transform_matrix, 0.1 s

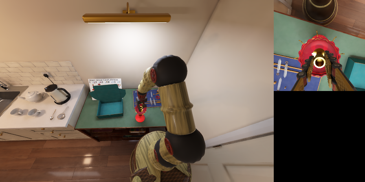R 441 -45 257, -1 0 -100, 3 100 0, 27. Base. Camera 46 163 1080, 58 -24 -78, -38 -93 0
matrix: -1.000 0.030 -0.007 0.441 0.030 1.000 0.003 -0.045 0.007 0.003 -1.000 0.257; gripper: 0.027
base: 0.000 0.000 0.000

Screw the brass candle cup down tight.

matrix: -0.889 0.458 -0.005 0.442 0.458 0.889 0.005 -0.045 0.007 0.002 -1.000 0.256; gripper: 0.000
